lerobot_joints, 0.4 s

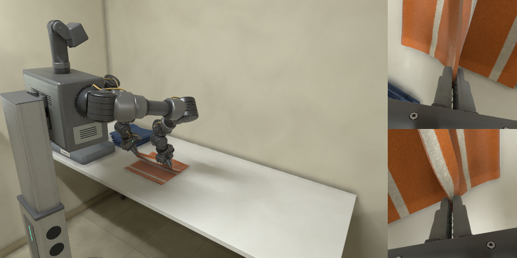R joints 82 14 -125 98 -45 -39 -110, 540 -114 80, 45 6 -89, 88 13 45, 4. L joints 82 11 -126 107 -63 -44 105, 490 139 86, 45 6 -89, -88 -13 -45, 4. Torso joints 866. Base. Camera -431 -1150 850, 70 62 -36, 67 -74 4
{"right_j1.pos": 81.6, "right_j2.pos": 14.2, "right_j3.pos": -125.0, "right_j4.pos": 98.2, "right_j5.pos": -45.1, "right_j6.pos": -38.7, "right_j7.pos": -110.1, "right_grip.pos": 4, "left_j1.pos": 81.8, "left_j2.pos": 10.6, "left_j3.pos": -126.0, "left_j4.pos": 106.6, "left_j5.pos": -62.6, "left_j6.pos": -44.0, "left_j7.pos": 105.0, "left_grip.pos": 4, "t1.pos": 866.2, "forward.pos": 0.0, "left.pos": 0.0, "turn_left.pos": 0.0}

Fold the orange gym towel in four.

{"right_j1.pos": 79.4, "right_j2.pos": 14.7, "right_j3.pos": -126.5, "right_j4.pos": 100.1, "right_j5.pos": -42.3, "right_j6.pos": -44.7, "right_j7.pos": -110.6, "right_grip.pos": 0, "left_j1.pos": 79.0, "left_j2.pos": 8.5, "left_j3.pos": -127.5, "left_j4.pos": 107.0, "left_j5.pos": -65.2, "left_j6.pos": -49.5, "left_j7.pos": 109.9, "left_grip.pos": 6, "t1.pos": 866.2, "forward.pos": -0.2, "left.pos": 0.0, "turn_left.pos": 0.0}
